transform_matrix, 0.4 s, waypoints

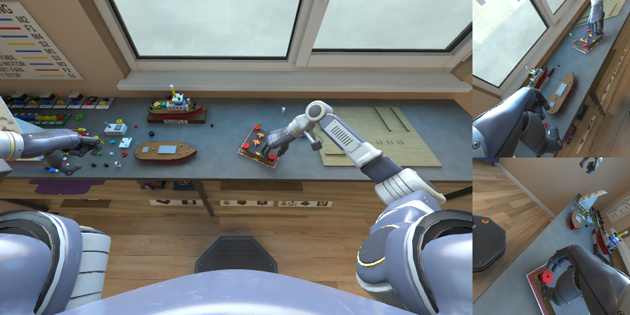R 483 -155 57, 0 0 -100, -9 100 0, 34, tips 15 23 124, 23 71 125, 6 71 125, -10 41 66, -21 40 58. L 344 420 232, 0 -1 -100, -88 48 0, 21, tips 17 -22 107, 17 -72 108, 6 -43 74, -10 -40 66, -21 -39 60. Base. Head 0 57. Camera 102 0 633, 54 0 -84, 0 -100 0
right matrix: -0.996 -0.086 0.000 0.483 -0.086 0.996 -0.001 -0.155 0.000 -0.001 -1.000 0.057; gripper: 0.034; thumb: 0.015 0.023 0.124; index: 0.023 0.071 0.125; middle: 0.006 0.071 0.125; ring: -0.010 0.041 0.066; little: -0.021 0.040 0.058
left matrix: -0.483 -0.876 -0.001 0.344 -0.876 0.483 -0.006 0.420 0.005 -0.002 -1.000 0.232; gripper: 0.021; thumb: 0.017 -0.022 0.107; index: 0.017 -0.072 0.108; middle: 0.006 -0.043 0.074; ring: -0.010 -0.040 0.066; little: -0.021 -0.039 0.060
base: 0.000 0.000 0.000
head: 0.000 1.000

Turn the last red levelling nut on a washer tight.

right matrix: -0.578 -0.816 0.001 0.483 -0.816 0.578 0.003 -0.154 -0.003 0.001 -1.000 0.058; gripper: 0.029; thumb: 0.015 0.027 0.124; index: 0.023 0.068 0.125; middle: 0.006 0.067 0.125; ring: -0.010 0.040 0.066; little: -0.021 0.039 0.059
left matrix: -0.483 -0.876 0.000 0.344 -0.876 0.483 -0.006 0.420 0.005 -0.002 -1.000 0.232; middle: 0.006 -0.043 0.075; ring: -0.010 -0.041 0.067; little: -0.021 -0.038 0.059
